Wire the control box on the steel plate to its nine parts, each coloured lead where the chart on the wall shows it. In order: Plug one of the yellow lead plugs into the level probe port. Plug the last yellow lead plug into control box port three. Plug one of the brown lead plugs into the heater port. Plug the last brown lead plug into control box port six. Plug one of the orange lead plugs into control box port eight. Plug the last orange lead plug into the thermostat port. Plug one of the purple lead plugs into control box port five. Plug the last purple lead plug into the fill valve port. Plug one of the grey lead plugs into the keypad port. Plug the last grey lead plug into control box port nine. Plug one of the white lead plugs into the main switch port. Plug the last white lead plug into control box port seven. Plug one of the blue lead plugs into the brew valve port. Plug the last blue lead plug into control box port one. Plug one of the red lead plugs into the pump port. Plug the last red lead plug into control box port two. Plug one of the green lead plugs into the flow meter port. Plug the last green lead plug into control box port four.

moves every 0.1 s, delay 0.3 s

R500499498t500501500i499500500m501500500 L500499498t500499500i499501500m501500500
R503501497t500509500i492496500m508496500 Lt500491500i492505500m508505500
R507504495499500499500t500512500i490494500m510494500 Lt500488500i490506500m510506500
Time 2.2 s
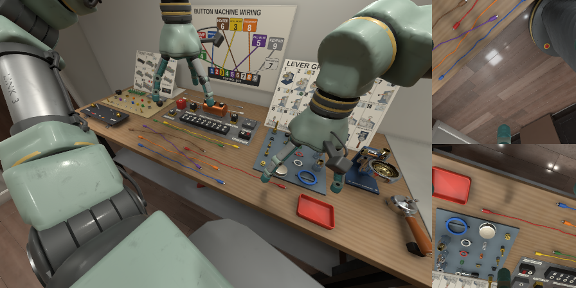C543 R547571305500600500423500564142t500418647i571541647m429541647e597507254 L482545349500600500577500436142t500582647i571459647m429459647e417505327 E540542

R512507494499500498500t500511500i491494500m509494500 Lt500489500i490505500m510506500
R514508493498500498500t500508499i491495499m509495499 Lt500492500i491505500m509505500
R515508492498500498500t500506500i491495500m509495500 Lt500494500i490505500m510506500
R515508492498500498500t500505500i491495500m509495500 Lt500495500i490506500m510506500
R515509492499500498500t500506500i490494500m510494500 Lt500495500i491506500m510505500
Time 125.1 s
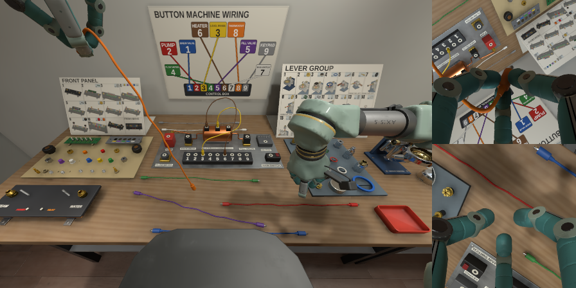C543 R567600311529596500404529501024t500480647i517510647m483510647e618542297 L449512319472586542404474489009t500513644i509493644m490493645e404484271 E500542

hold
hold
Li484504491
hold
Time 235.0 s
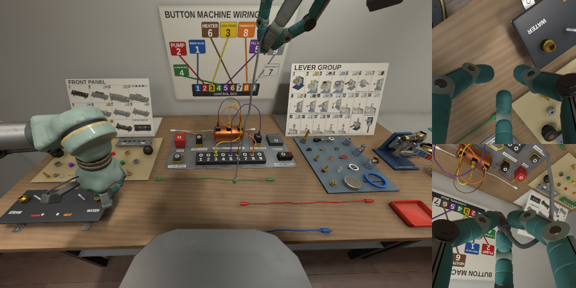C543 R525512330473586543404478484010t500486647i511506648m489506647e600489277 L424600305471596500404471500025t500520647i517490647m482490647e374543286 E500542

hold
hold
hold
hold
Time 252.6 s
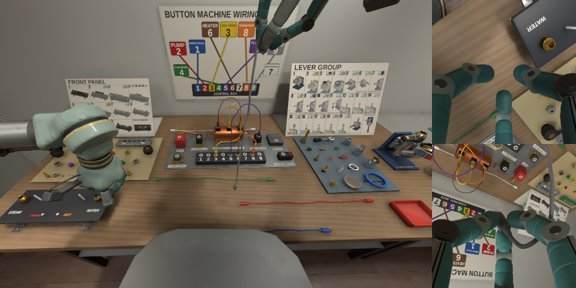C543 R524512330472586543404477485010t500486647i511506648m489506647e600490279 L425600306471596500404471500025t500520647i517490647m482490647e375542287 E500542

hold
hold
hold
hold
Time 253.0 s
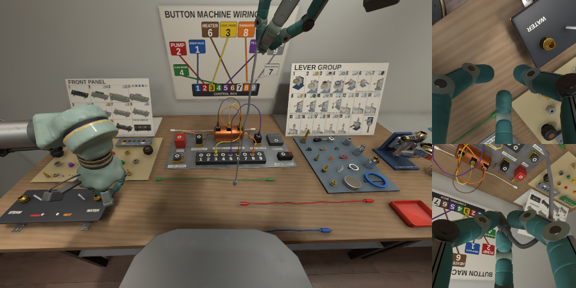C543 R524512330472586543404477485010t500486647i511506648m489506647e600490279 L425600306471596500404471500025t500520647i517490647m482490647e375542287 E500542

hold
hold
hold
hold
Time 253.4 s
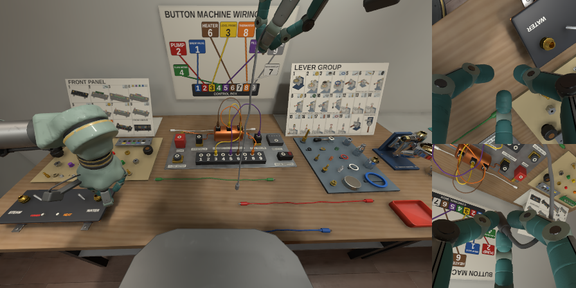C543 R524512330472586543404477485010t500486647i511506648m489506647e600490279 L425600306471596500404471500025t500520647i517490647m482490647e375542287 E500542

hold
hold
hold
hold
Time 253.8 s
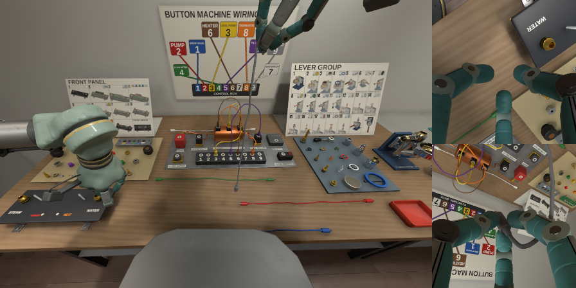C543 R524512330472586543404477485010t500486647i511506648m489506647e600490279 L425600306471596500404471500025t500520647i517490647m482490647e375542287 E500542

hold
hold
hold
hold
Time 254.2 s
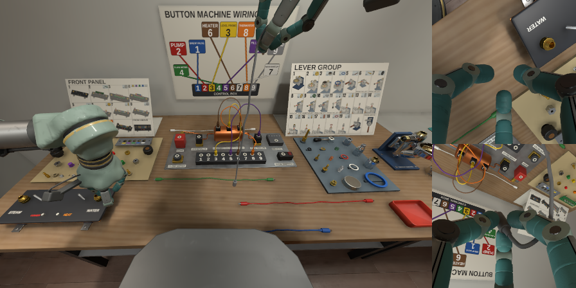C543 R524512330472586543404477485010t500486647i511506648m489506647e600490279 L425600306471596500404471500025t500520647i517490647m482490647e375542287 E500542

hold
hold
hold
hold
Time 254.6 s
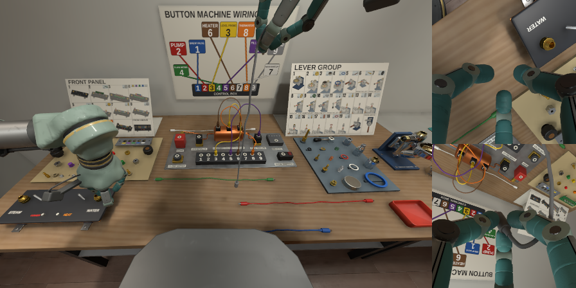C543 R524512330472586543404477485010t500486647i511506648m489506647e600490279 L425600306471596500404471500025t500520647i517490647m482490647e375542287 E500542

hold
hold
hold
hold
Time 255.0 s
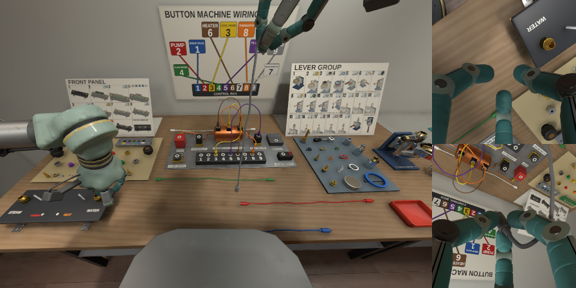C543 R524512330472586543404477485010t500486647i511506648m489506647e600490279 L425600306471596500404471500025t500520647i517490647m482490647e375542287 E500542

hold
hold
hold
hold
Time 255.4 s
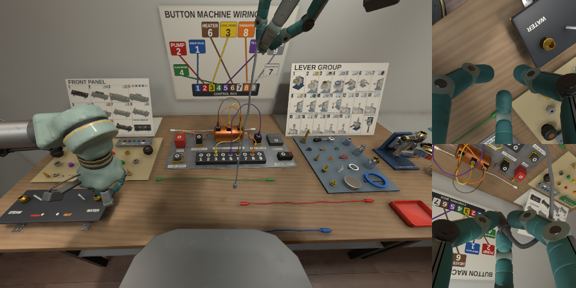C543 R524512330472586543404477485010t500486647i511506648m489506647e600490279 L425600306471596500404471500025t500520647i517490647m482490647e375542287 E500542

hold
hold
hold
hold
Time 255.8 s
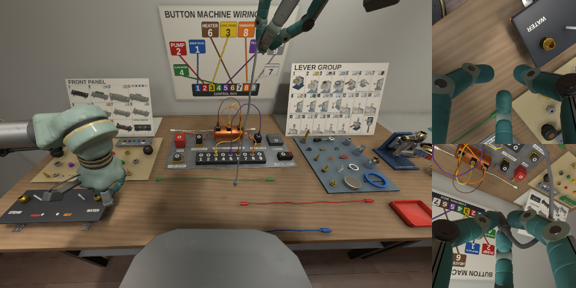C543 R524512330472586543404477485010t500486647i511506648m489506647e600490279 L425600306471596500404471500025t500520647i517490647m482490647e375542287 E500542

hold
hold
hold
hold
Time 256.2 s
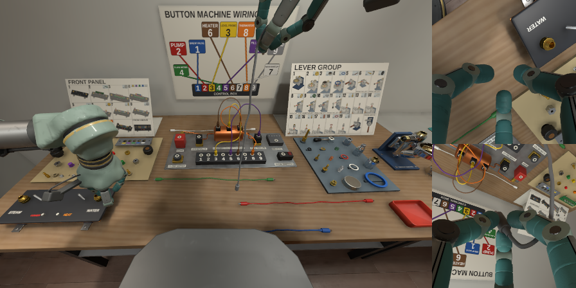C543 R524512330472586543404477485010t500486647i511506648m489506647e600490279 L425600306471596500404471500025t500520647i517490647m482490647e375542287 E500542

hold
hold
hold
hold
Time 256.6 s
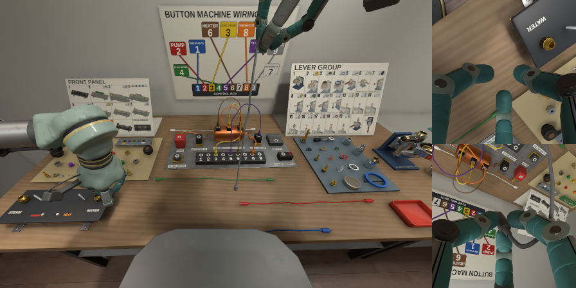C543 R524512330472586543404477485010t500486647i511506648m489506647e600490279 L425600306471596500404471500025t500520647i517490647m482490647e375542287 E500542

hold
hold
hold
hold
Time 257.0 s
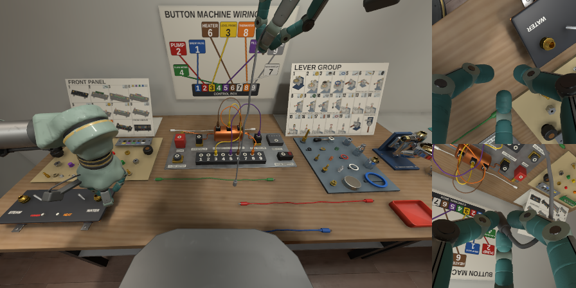C543 R524512330472586543404477485010t500486647i511506648m489506647e600490279 L425600306471596500404471500025t500520647i517490647m482490647e375542287 E500542

hold
hold
hold
hold
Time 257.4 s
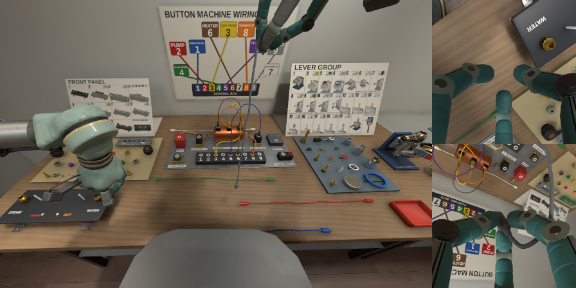C543 R524512330472586543404477485010t500486647i511506648m489506647e600490279 L425600306471596500404471500025t500520647i517490647m482490647e375542287 E500542

hold
hold
hold
hold
